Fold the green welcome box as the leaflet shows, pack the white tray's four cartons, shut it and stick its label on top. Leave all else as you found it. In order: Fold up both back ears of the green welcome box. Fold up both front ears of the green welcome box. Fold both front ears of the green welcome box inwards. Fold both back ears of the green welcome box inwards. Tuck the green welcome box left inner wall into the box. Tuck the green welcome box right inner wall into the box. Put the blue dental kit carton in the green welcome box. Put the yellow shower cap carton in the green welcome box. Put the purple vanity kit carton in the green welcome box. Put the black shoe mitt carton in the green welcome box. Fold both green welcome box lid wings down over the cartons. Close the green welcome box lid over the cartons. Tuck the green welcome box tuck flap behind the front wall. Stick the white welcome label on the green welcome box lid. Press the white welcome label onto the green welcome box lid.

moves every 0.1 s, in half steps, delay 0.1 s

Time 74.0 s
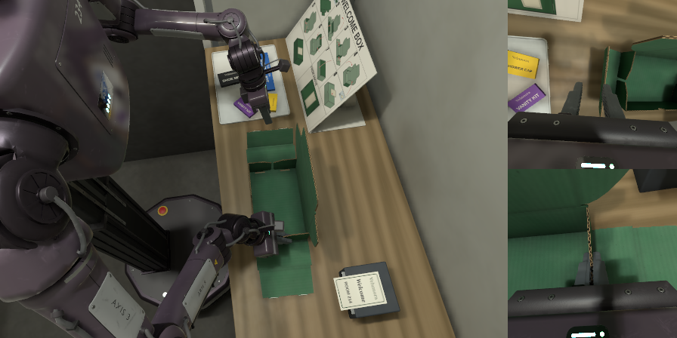C565 R518740305564577506508500400003e458642238 L505710389527594480508477403030e413649422

hold
hold
hold
L499522504486500500500
L501546506469500502500
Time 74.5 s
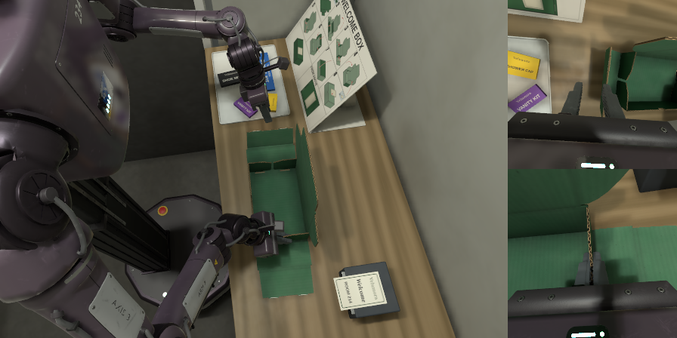C565 R518740305564577506508500400002e458642238 L505712389527593477508473404030e412649423

L499554508464500501500
L500548500464502499530
L502544470464502499500
L506538440466502499500
L507524420478502501500
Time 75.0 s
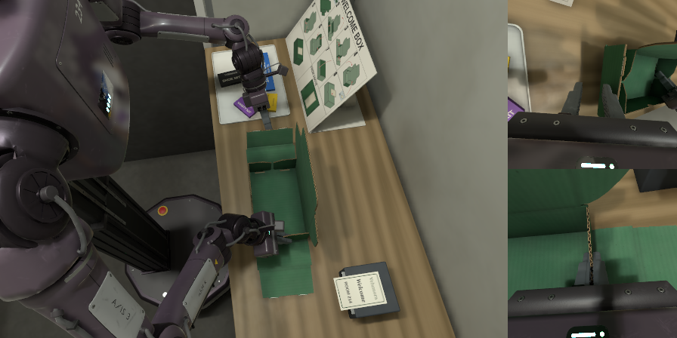C565 R518740306564577506509500400003e458642238 L506725384526580446507443418041e416651419

L506508412490500501500
L507500410496500499500
L506498414
L506496428
L504496444502500500493
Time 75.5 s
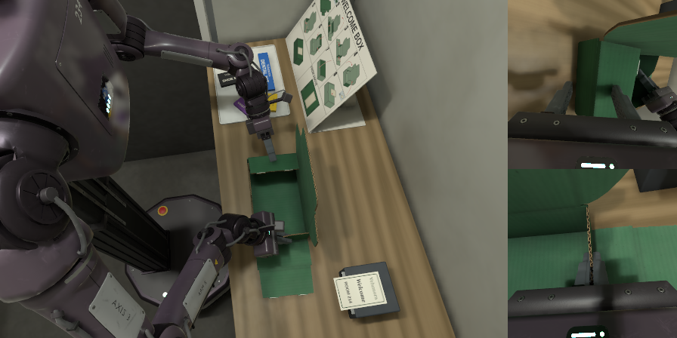C565 R518740305564577506509500400003e458642238 L508726361526577442507438421060e418654410

L504500468510498497500
L502506488521496497500
L500508498525496495500
L502508500525496493500
L502508500525494493500
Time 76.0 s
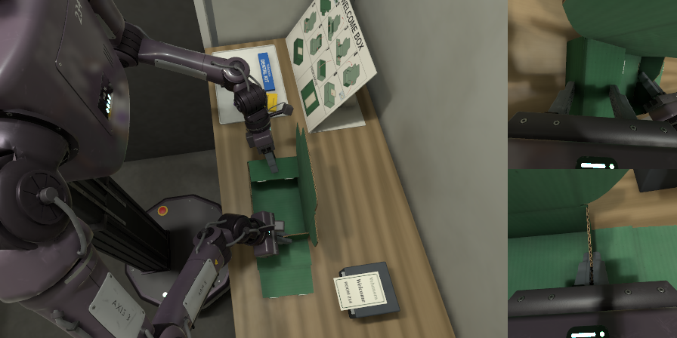C565 R518740305564577506508500400003e458642238 L509727357530585457507452412053e415655407

L502506500527494494494
L502508500529496494500
L504508499531498492500
L504510501531498492500
L504510501531496492493
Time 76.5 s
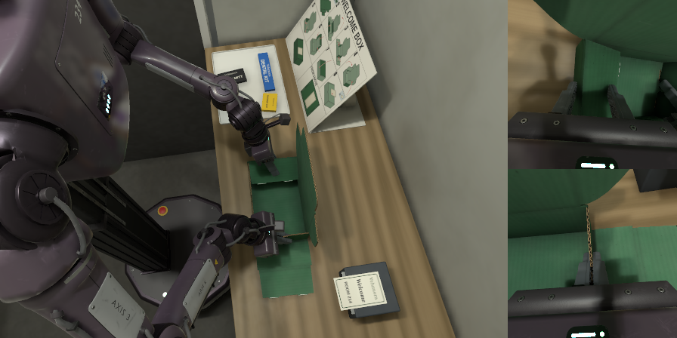C565 R518740305564577506508500400003e458642239 L510729357537591483508478403047e415654410

L504510503527498492500
L504512501521500491500
L504514501519500493497
L506516503517500492487
L507520505510500487500
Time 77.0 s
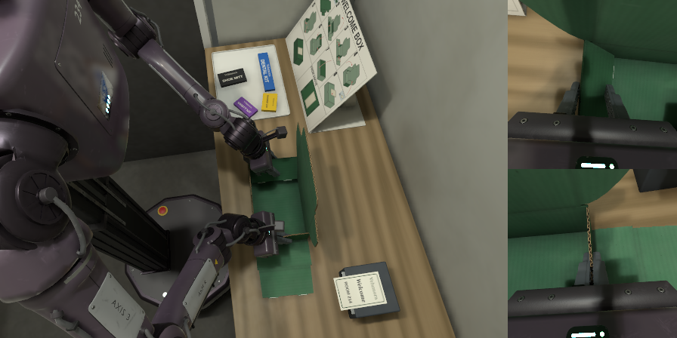C565 R518740305564577505508500400003e458642239 L511731359544590504509500400029e424653414

L512524504503500482490
L513528510501500482490
L515528510500500484490
L512530512505500491490
L511530510507500497491
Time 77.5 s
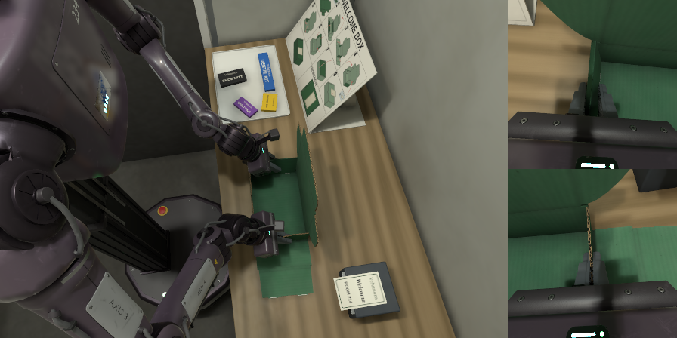C565 R518740305564576505508500400003e458642239 L512735360556583505509500400016e425652415

L507530507
L504530503504498501494
L502524502504498501494
L502524502504498501495
hold
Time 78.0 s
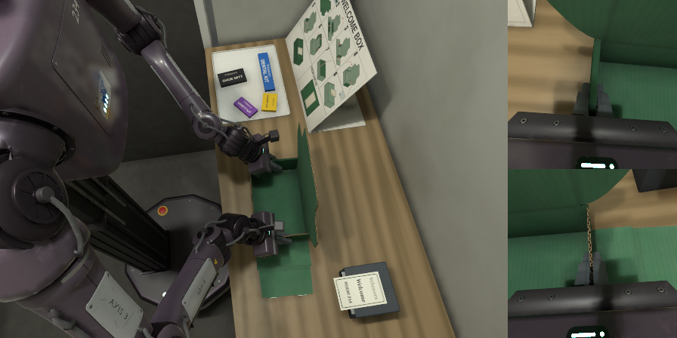C565 R518740305564577505508500400003e458642239 L513737361557582505508501400008e426652415

hold
hold
hold
hold
hold
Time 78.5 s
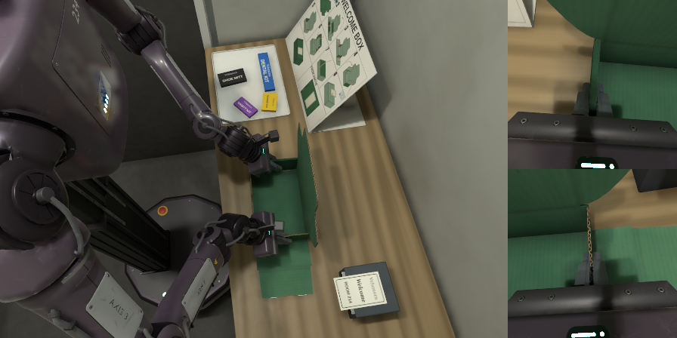C565 R518740305564577505508500400003e458642239 L513737361557582505508501400008e426652415

L502522500504496503507
L502524500
L502528500
L502534500
L502538500
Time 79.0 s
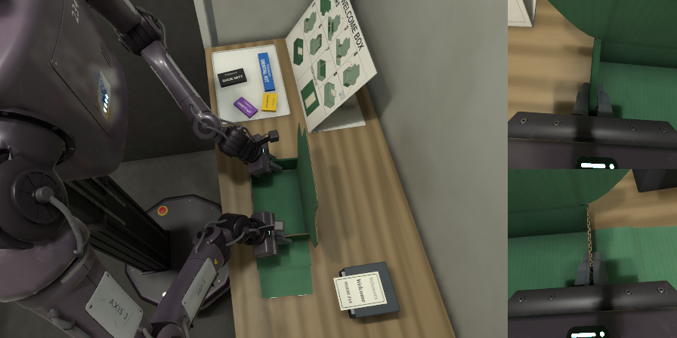C565 R518740305564577505508500400003e458642239 L513739361557582506508501400010e427653414

L502530500504498501507
L500530500
L502532500
hold
hold
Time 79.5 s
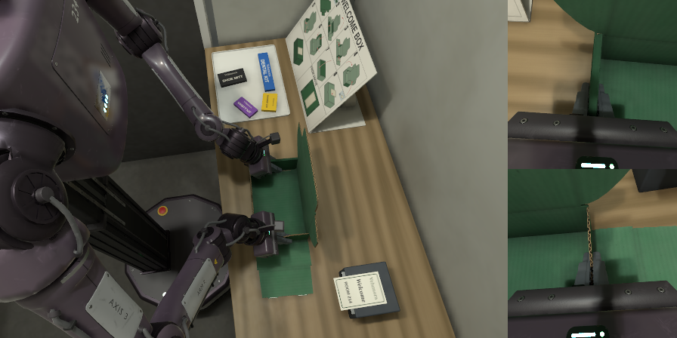C565 R518740305564576505508500400003e458642239 L513740361556583506508501400010e427653413

hold
L502528500503498496510
L502528500503498496504
L502528500505498497500
hold
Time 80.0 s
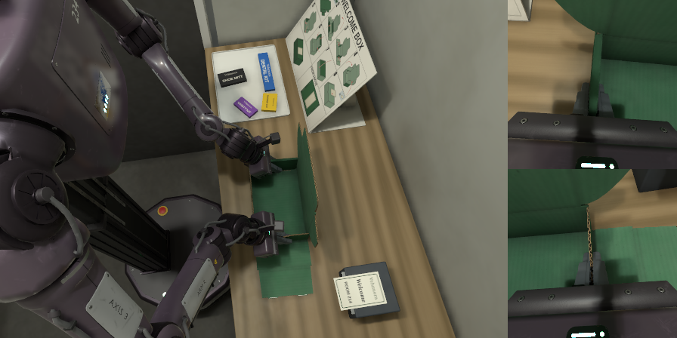C565 R518740305564576505508500400003e458642239 L513740361555583506508501400016e427653413

hold
L502520500
L504514501
L504512501
hold
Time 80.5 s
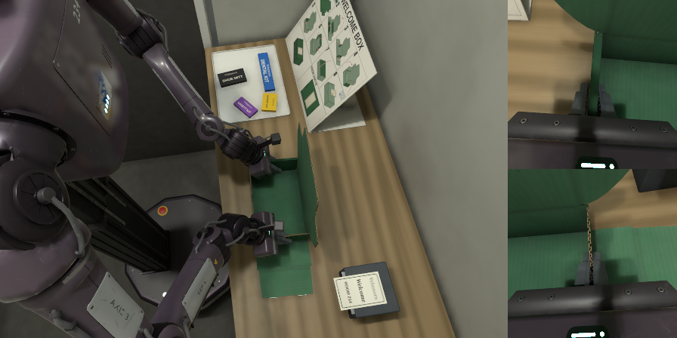C565 R518740305564576505508500400003e458642239 L513740361555583506508502400014e427653413

hold
L502506500
L502500500503498496486
L502500500
hold
hold
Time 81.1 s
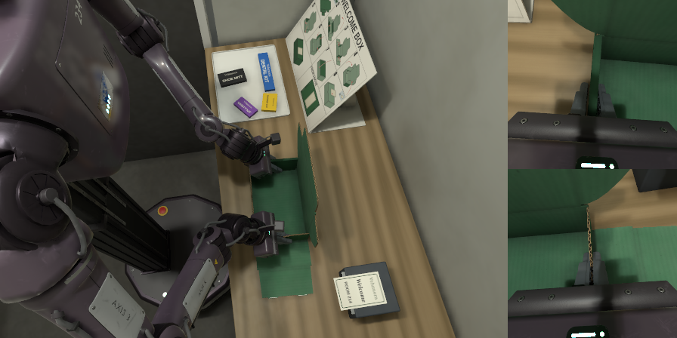C565 R518740305564577505508500400003e458642239 L513739361555583507508503400014e427653413

hold
L502502500500498498500
hold
hold
L502502500504498499497
L502504500e513500496
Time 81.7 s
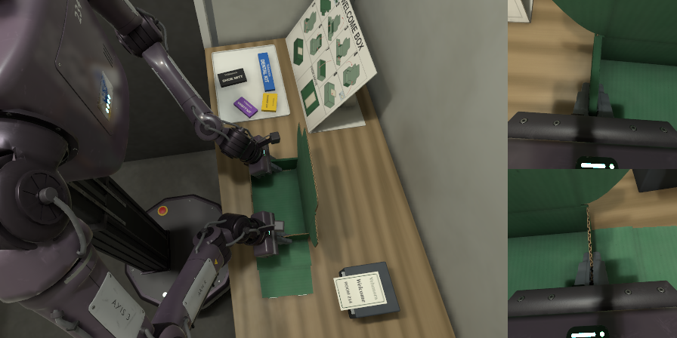C565 R518740305564577505508500400003e458642239 L513739361556583505508501400009e426653414

L502508500
L502514500
L502520500
L502524500504498499507
L502528500
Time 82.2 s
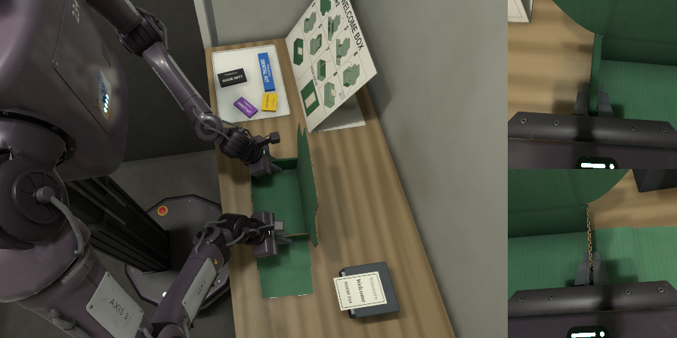C565 R518740305564576505508500400003e458642239 L513740361556583505508501400009e427652414

L502530500
L502530502504496499507
hold
hold
L502526502505496497510
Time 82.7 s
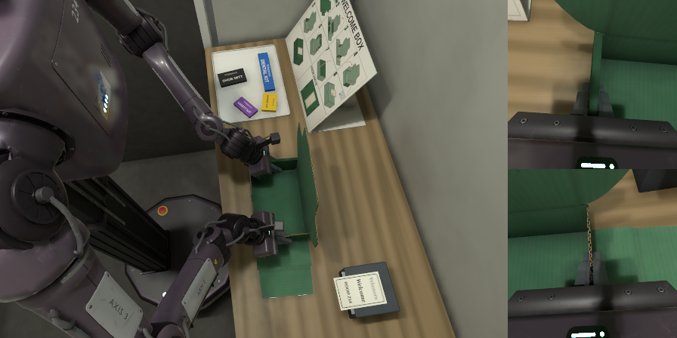C565 R518740305564576505508500400003e458642239 L513740361556583505508501400009e427653413

L502526500505496497504
hold
hold
hold
hold
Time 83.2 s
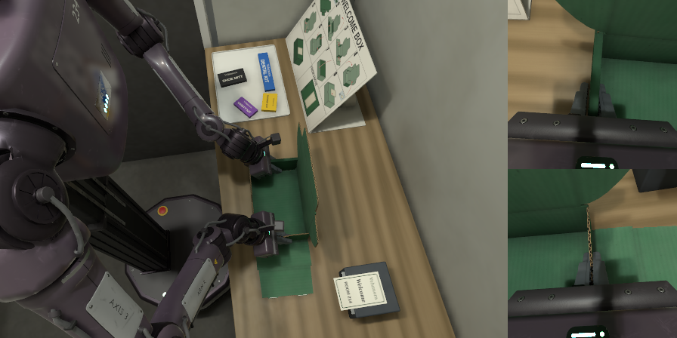C565 R518740305564576505508500400003e458642239 L513741361555584506508502400013e427653413

hold
hold
hold
L504518501
L504512501
hold
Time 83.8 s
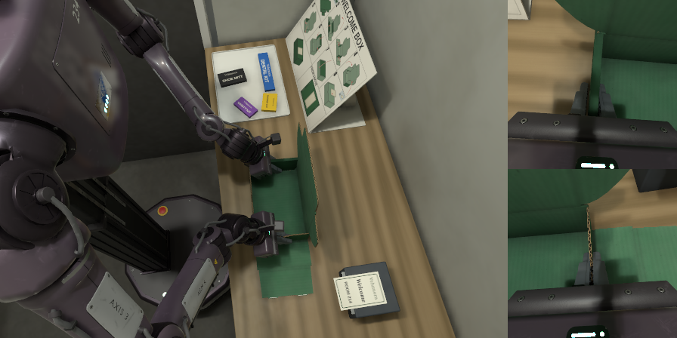C565 R518740305564577505508500400003e458642239 L513741361554584506508502400013e427653413

L504512499
hold
L502512498
R496512501501500496528 L502512498501498496487
hold
hold
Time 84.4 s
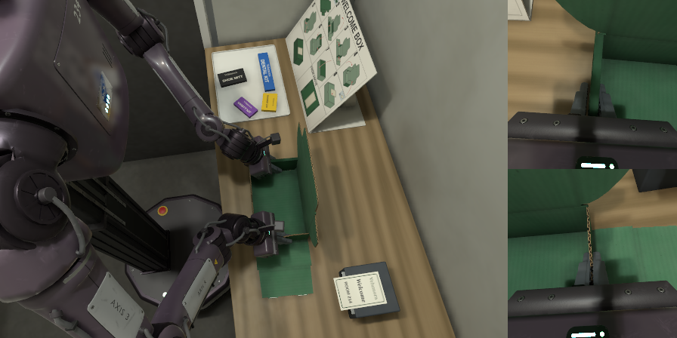C565 R518740305564577505508500400002e458642239 L513740362555583506509502400013e427653413

hold
hold
hold
hold
hold
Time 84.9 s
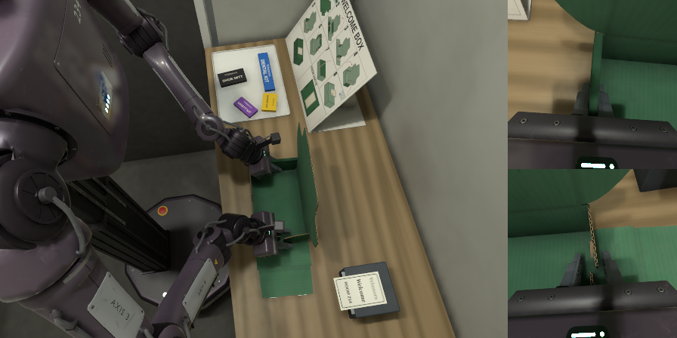C565 R518740306564577506508500400031e458642239 L513740361555583506508501400009e427653413

R496508499
R492488501500500500500
R484462500501500506500
R482432497503500510500e501466454 L502514500505498495500
R479416493502500514500e498456445
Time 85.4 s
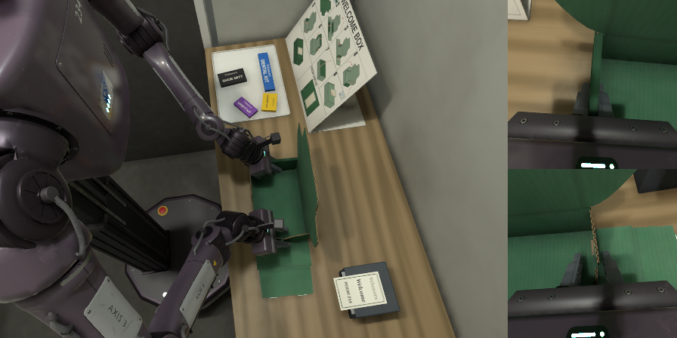C565 R515732306560580507509502400031e458638232 L513740361555583505508501400009e427653414

R481418477503500519500e486450439
R484432457503498521520e478446438
R494460430503498521500e478442442
R502490411503498521500e485444451
R507518406503500521500
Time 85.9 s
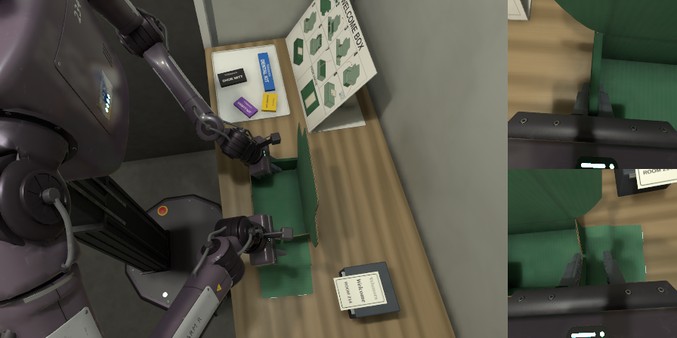C565 R512718292544589510509506401047e453623217 L513740361555583505508501400009e427653414

R508538412501500522500
R510558427501498522500
R512568441503498519500
R510562457502500514500
R506548469500500512500
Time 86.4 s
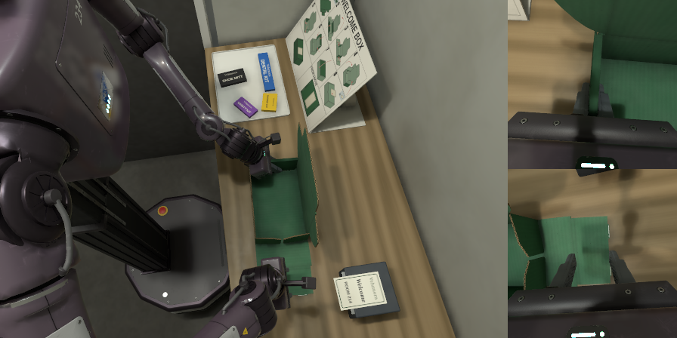C565 R515732273528595512509510401051e454623217 L513740361555583505508501400009e427653414

R504526484
R501508496
hold
hold
R500500500
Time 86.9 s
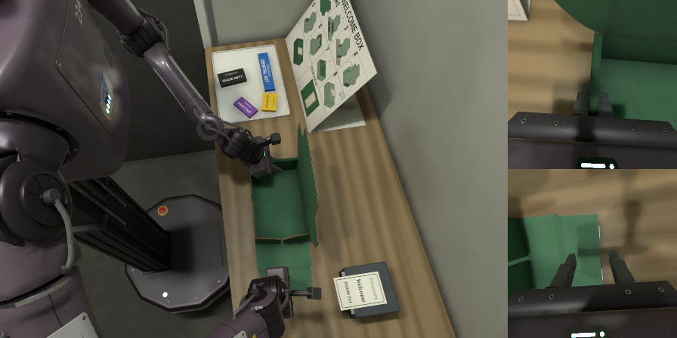C565 R516736271525596512508510401051e455624218 L513740361555583505508501400009e427653414

hold
R500508502
R499524504
R499532506
R498528512
R497516518
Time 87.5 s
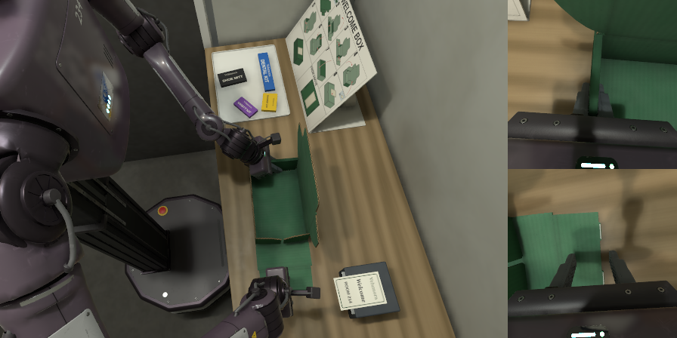C565 R516742272525596512508510401051e455628221 L513740361555583505508501400009e427653414

R499506520
R499504522
R499502520
R498498516
R498492512
